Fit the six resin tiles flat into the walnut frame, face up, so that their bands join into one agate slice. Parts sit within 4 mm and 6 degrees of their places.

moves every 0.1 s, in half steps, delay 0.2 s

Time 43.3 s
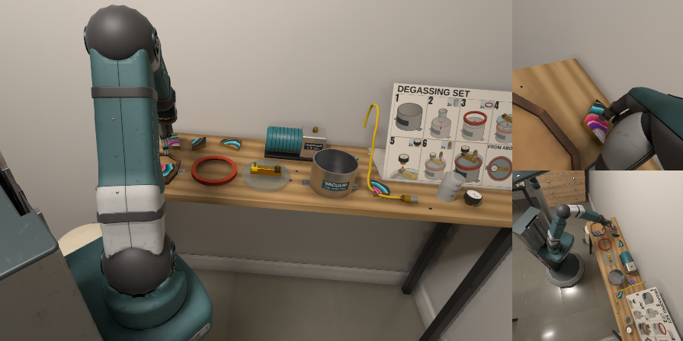C536 R430638479502600499487502599064t515493624i515601625m506544574e446535379

R499500552
R499500527
hold
hold
hold
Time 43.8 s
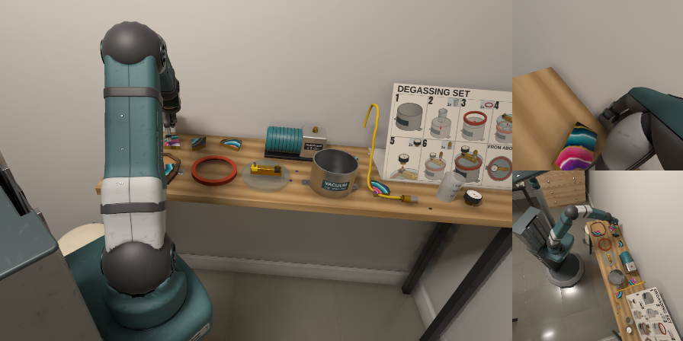C536 R430638492499600499490501600064t515493624i515601625m506544574e445541388

hold
R500504500t500499500i500501500
R502510501
R502518501
R500524500
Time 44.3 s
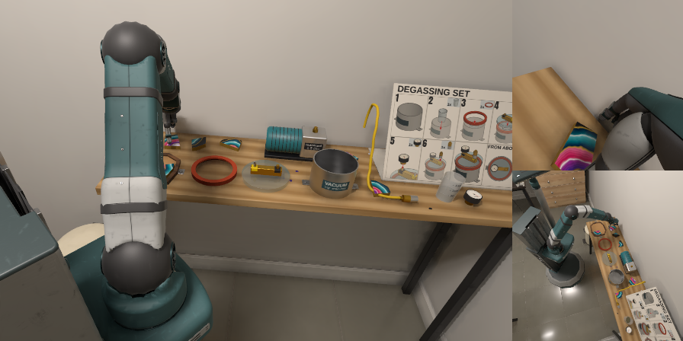C536 R430639492499600500490500600065t515492624i515600625m506544574e445541389

R500524500
R500520500
R500516500
R500512500
hold
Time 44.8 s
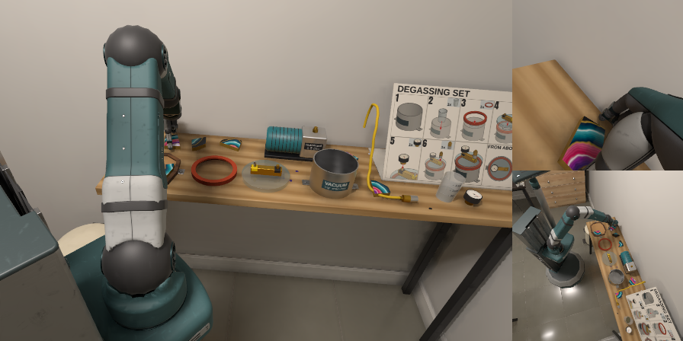C536 R430645492499600500490500600065t515492624i515600625m506544574e445543391

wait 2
Rt500511500i500490500
hold
Rt500510499i500491499
Rt500509499i500492499
Rt500499500i500499500m500500499
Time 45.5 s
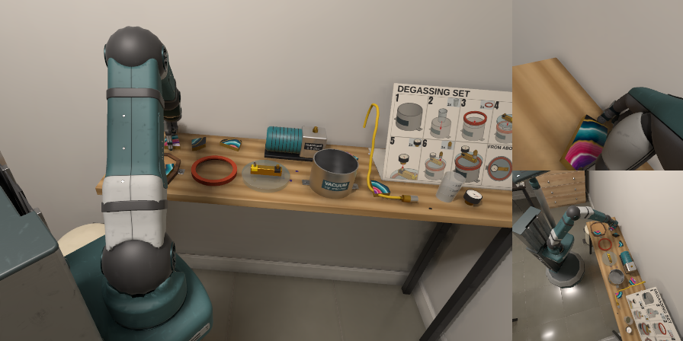C536 R430645492499600500490500600050t515502625i515591626m506544574e445543391

Rt500499501m500500498
R500500500501504503500i501500501m500500497
R502500501500510506500t500505500i501495500
R504500499499520515500m500500498
R506500500500532523500i500496500
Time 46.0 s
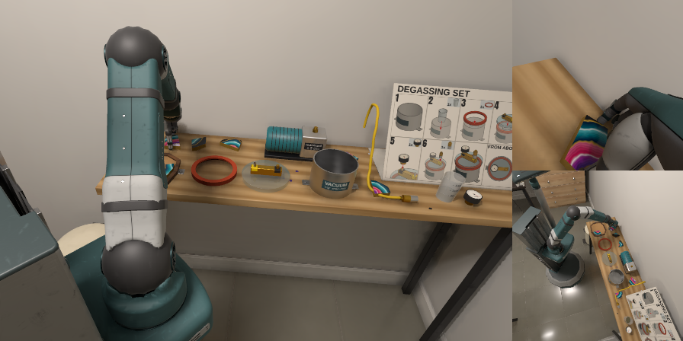C536 R430645492498600500492500600050t515502625i515590626m506544572e445543391

R507500498503538528500
R507500498504540531500
R507500498504534527500
R505500498504522518500
R503500497503512510500
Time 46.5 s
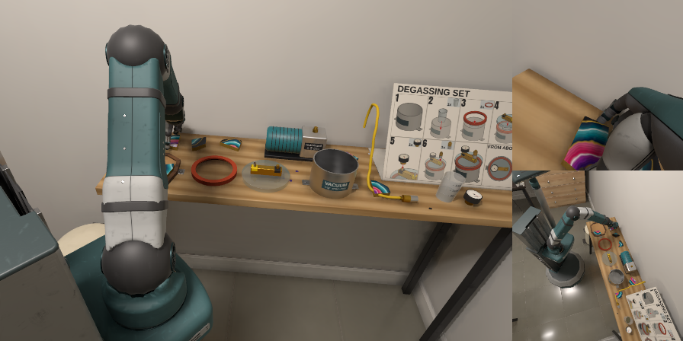C536 R431645492475597506524500597049t515503624i515589625m506544570e446542390

hold
hold
R500500500500500500500
hold
Rt500508500i500492500
Rt501512500i501488500m500500497
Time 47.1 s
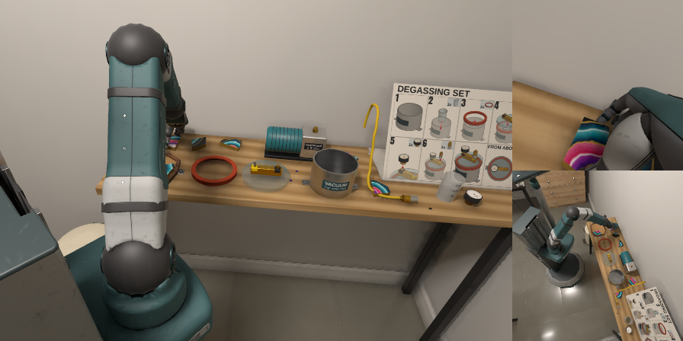C536 R431645492470595510532500595048t515504624i515589625m506544570e447542390

R500498500t501514500i501486500
R500494500m500500497
R500488500m500500497
R499484496m500500497
R494480481
R488474460500498500500t500514500m500501498
R480476434500494500500
